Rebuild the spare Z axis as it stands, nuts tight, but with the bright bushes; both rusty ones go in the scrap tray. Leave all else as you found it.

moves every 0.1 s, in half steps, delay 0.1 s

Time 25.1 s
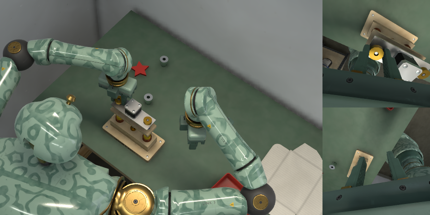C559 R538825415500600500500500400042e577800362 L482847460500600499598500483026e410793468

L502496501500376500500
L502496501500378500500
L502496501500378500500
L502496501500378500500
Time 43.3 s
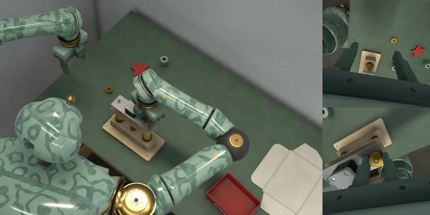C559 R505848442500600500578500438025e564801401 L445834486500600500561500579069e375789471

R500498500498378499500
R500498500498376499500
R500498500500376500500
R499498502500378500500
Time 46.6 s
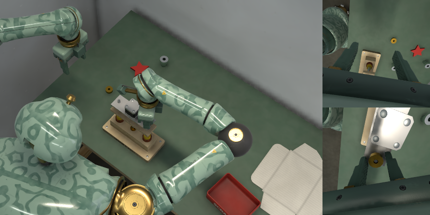C559 R505848442500600500534500594035e564792399 L445834486500600500561500579069e375789471

R500498497500624500500
R498498499501622498500
R498500499501622498500
R500500500500624500500
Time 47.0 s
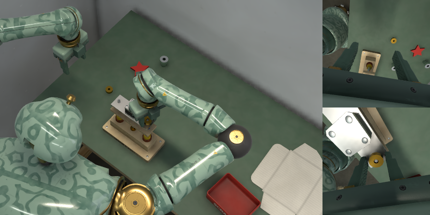C559 R505847442500600500595500531035e564796400 L445834486500600500561500579069e375789471

R501500498500624500500
R500500500501622498500
R498500499501622498500
R498498499500622500500
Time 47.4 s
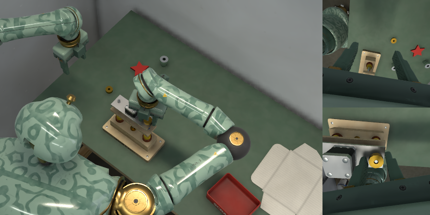C559 R505848442500600500584500446035e564801401 L445834486500600500561500579069e375789471

R498498499502624501500
R498500499501622498500
R500500497501622498500
R498500499500624500500
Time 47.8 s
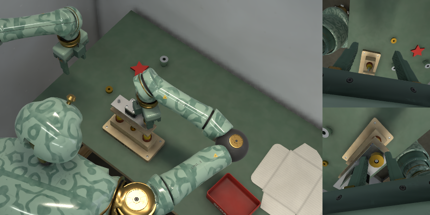C559 R505847442500600500510500401035e564806402 L445834486500600500561500579069e375789471

R498500499500624500500
R500500497500622500500
R500500497500596500465
R500500500500548500500
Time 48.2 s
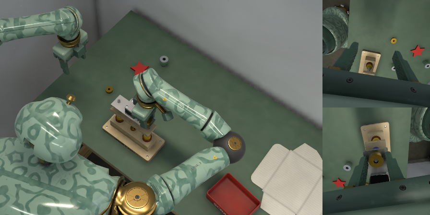C559 R505848442500600500433500426035e563812403 L445834486500600500561500579069e375789471

R500498500
hold
R498498499500472500500
R498498499500426500500
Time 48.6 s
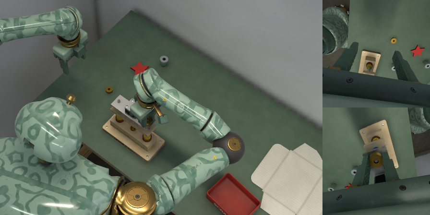C559 R505848442500600500434500425025e563811403 L445834486500600500561500579069e375789471

R498498499500390500500
R500498500500378500500
R500498500500378500500
R500498500500378500500
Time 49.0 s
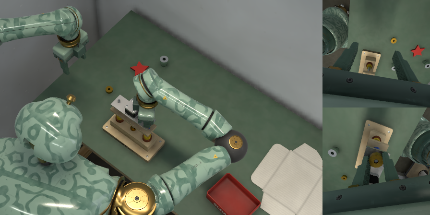C559 R505848442500600500511500401025e564806402 L445834486500600500561500579069e375789471

R500498500500376500500
R500498500500376500500
R500498500498378499500
R500498500498378499500
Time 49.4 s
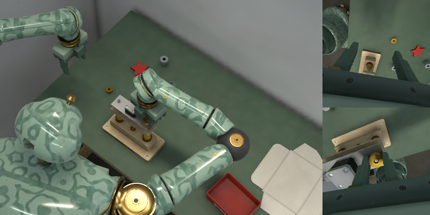C559 R505848442500600500585500447025e564800401 L445834486500600500561500579069e375789471

R500498500498378499500
R500498500500376500500
R500498500500376500500
R500498500498378499500
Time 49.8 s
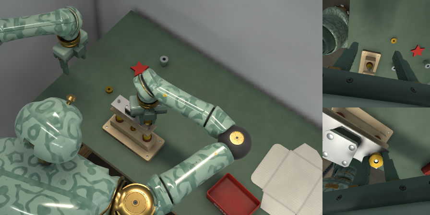C559 R505848442500600500594500533025e564795400 L445834486500600500561500579069e375789471

R500498500498378499500
R499498502500376500500
R499498502500376500500
R500498500500378500500
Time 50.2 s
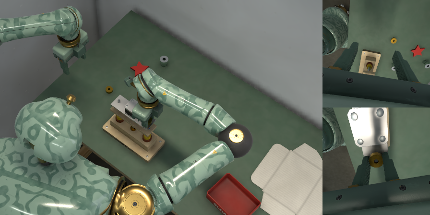C559 R505847442500600500533500594025e564791399 L445834486500600500561500579069e375789471

R500498500500378500500
R500496500500376500500
R500496500500376500500
R500496500498378499500
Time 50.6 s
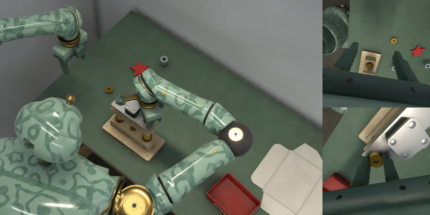C559 R505847442500600500447500585025e563788398 L445834486500600500561500579069e375789471

R500496500498378499500
R500496500498376499500
R500496500500404500510
R500496500500450500500
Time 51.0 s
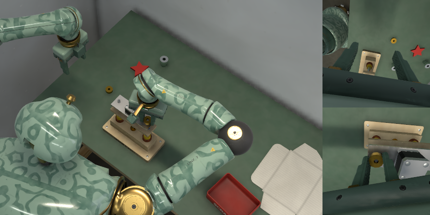C559 R505847442500600500403500524028e563786398 L445834486500600500561500579069e375789471

hold
hold
R498500499500528497500
R500500497501576498500
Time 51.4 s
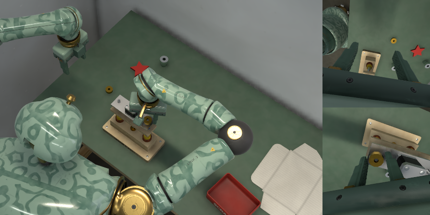C559 R505847442500600500402500519035e562785398 L445834486500600500561500579069e375789471

R500500497500610500500
R501500498500622500500
R500500500500622500500
R498500499502622501500
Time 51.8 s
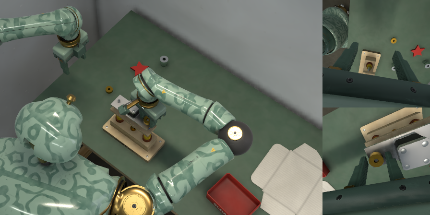C559 R505847442500600500449500586035e563788399 L445834486500600500561500579069e375789471

R498498499502624501500
R500498497500622500500
R500500500500622500500
R500500500501622498500
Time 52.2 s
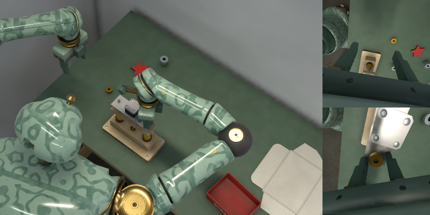C559 R505847442500600500524500597035e563791399 L445834486500600500561500579069e375789471

R500500500501624498500
R500500497500624500500
R498498499502624501500
R498498499503624500500
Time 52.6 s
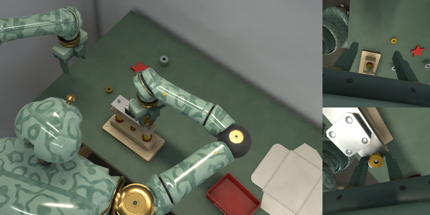C559 R505847442500600500595500531035e564796400 L445834486500600500561500579069e375789471

R500500497501624498500
R500500497500622500500
R500500500500622500500
R500500500500622500500
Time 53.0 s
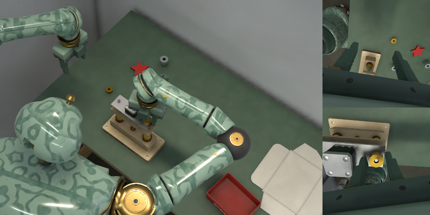C559 R505847442500600500589500455035e564799401 L445834486500600500561500579069e375789471

R498500499500622500500
R498500499501624498500
R498500499501624498500
R498500499500622500500
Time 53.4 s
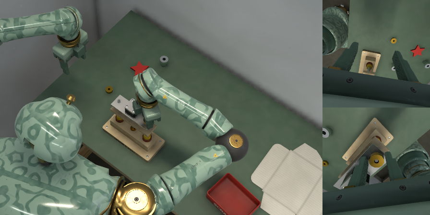C559 R505847442500600500521500402035e564804402 L445834486500600500561500579069e375789471

R500498497500622500500
R500498497500622500500
R498500499500596500500
R500500500500550500500
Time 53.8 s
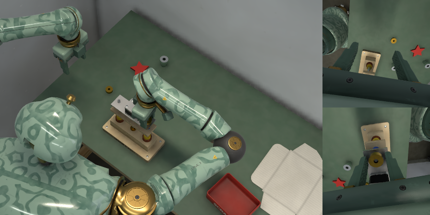C559 R505847442500600500433500426035e563811403 L445834486500600500561500579069e375789471

hold
hold
hold
hold
R498500499500500500465
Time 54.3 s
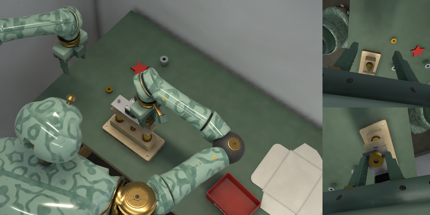C559 R505847442500600500429500430035e563811403 L445834486500600500561500579069e375789471

hold
hold
hold
R500498497500490500500
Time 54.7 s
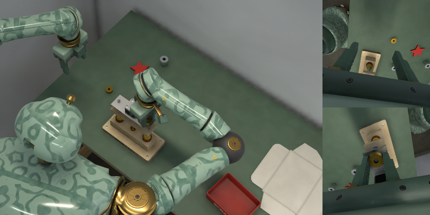C559 R505847442500600500429500430027e563811403 L445834486500600500561500579069e375789471

R500500497500450500500
R500500497500406500500
R500500497500382500500
R501500498500376500500
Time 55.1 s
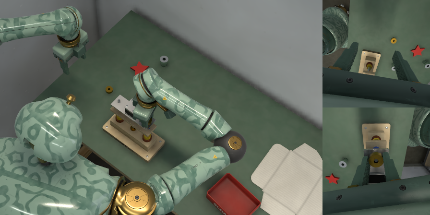C559 R505847442500600500478500402027e563807402 L445834486500600500561500579069e375789471

R501500498500376500500
R501498498500378500500
R500498500498378499500
R500498500498376499500
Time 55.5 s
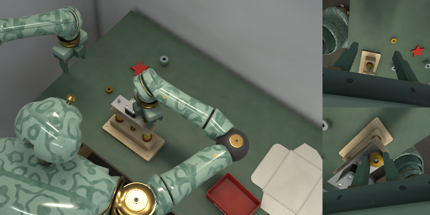C559 R505847442500600500562500422027e564802401 L445834486500600500561500579069e375789471

R500498500500376500500
R500498500500378500500
R500498500500378500500
R500498500500378500500
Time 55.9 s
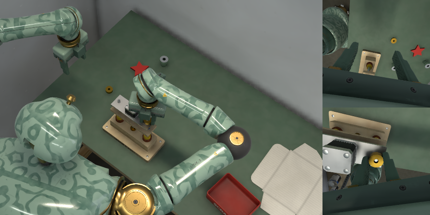C559 R505847442500600500600500500027e564797400 L445834486500600500561500579069e375789471

R500498500500376500500
R499498502500376500500
R499498502500378500500
R499498502500378500500
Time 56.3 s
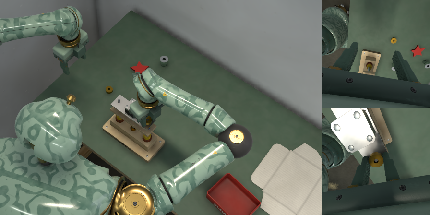C559 R505847442500600500563500578027e564792399 L445834485500600500561500579069e375789471

R499498502500376500500
R497498500500376500500
R498498499498376499500
R498498499498376499500
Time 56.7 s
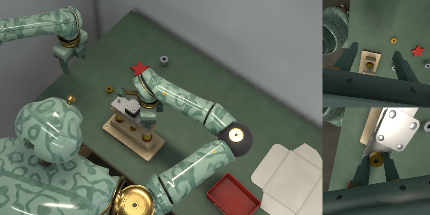C559 R505847442500600500478500598027e563789399 L445834486500600500561500579069e375789471

R498498499498376499500
R498498499498378499500
R498498499498378499500
R498498499498386499510
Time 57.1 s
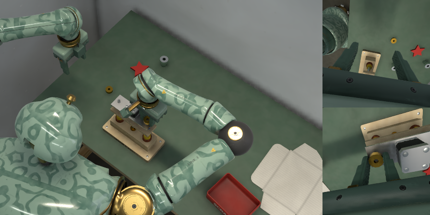C559 R505847442500600501410500544026e563786398 L445834486500600500561500579069e375789471

R498498499498426499509
R500498500498480499500
R501498498500544500500
R501500498500596500500
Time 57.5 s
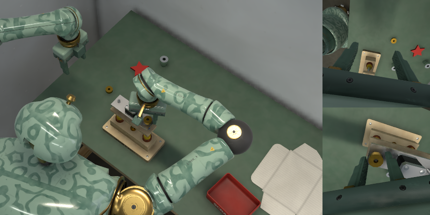C559 R505847442500600500402500518035e562785398 L445834486500600500561500579069e375789471

R500500497500618500500
R498500499501622498500
R500498500501624498500
R500498500502624501500
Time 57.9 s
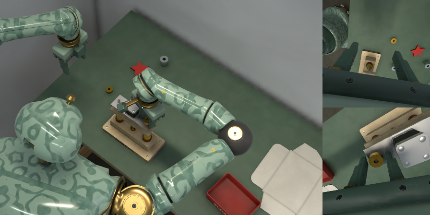C559 R505847442501600500448500586035e563787399 L445834486500600500561500579069e375789471

R500500500502622501500
R500500497500624500500
R498500499500624500500
R498500499500622500500
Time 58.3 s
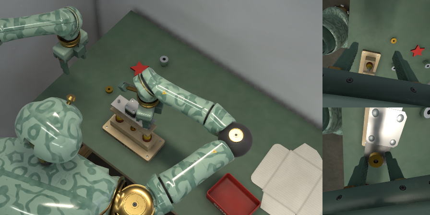C559 R505847442500600500545500589035e564792399 L445834486500600500561500579069e375789471

R500498500501622498500
R501498498501624498500
R500500497501624498500
R498500499503622500500
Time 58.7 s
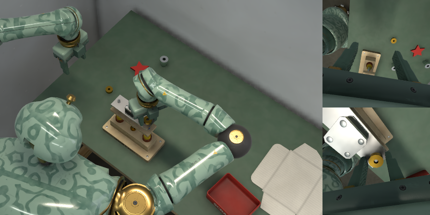C559 R505847442500600500598500520035e564796400 L445834486500600500561500579069e375789471

R498500499502622501500
R498500499500622500500
R501500498500622500500
R498500499500624500500
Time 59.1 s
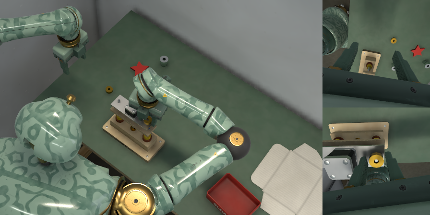C559 R505847442500600500584500446035e564800401 L445834486500600500561500579069e375789471

R498500499500624500500
R498498499501622498500
R500498500501622498500
R500500500500622500500
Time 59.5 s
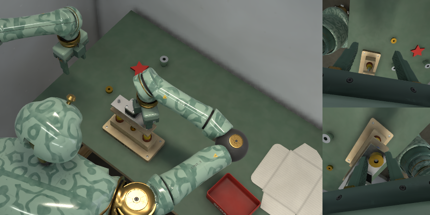C559 R505847442500600500510500400035e564805402 L445834486500600500561500579069e375789471

R498500499500622500500
R500500497500614500465
R500500497500574500500
hold
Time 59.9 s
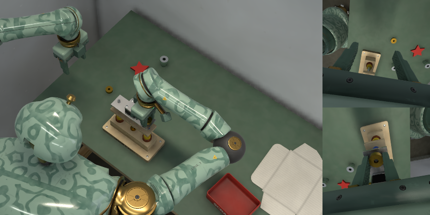C559 R505847442500600500433500426025e563810403 L445834486500600500561500579069e375789471

R500500497500504500500
R500500497500492500500
R500500497500450500500
R500498497500404500500
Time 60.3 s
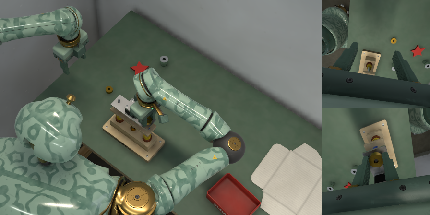C559 R505847442500600500439500421025e563810403 L445834486500600500561500579069e375789471

R500498497500380500500
R501498498498376499500
R501498498498376499500
R500498500500376500500
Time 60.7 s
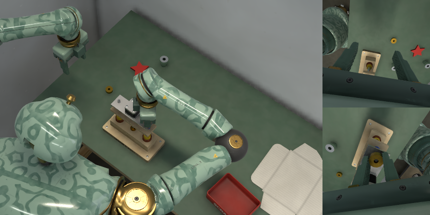C559 R505847442500600500511500401025e564806402 L445834486500600500561500579069e375789471

R500498500500376500500
R500498500500376500500
R500498500500378500500
R500498500500378500500
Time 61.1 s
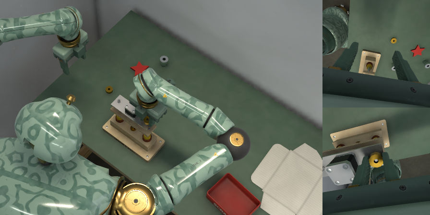C559 R505847442500600500585500447025e564800401 L445834486500600500561500579069e375789471

R500498500498378499500
R500498500498378499500
R500496500500376500500
R500496500500376500500
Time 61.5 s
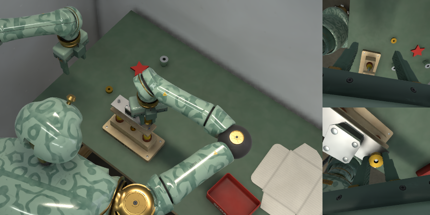C559 R505847442500600500594500533025e564795400 L445834486500600500561500579069e375789471

R500496500500378500500
R499496502500378500500
R499496502500376500500
R499496502500376500500
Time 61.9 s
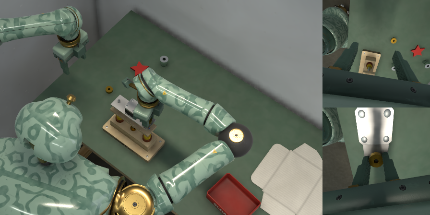C559 R505847442500600500523500597025e563790399 L445834486500600500561500579069e375789471

R498496499500376500500
R498496499500378500500
R498496499498378499500
R498496499498376499500
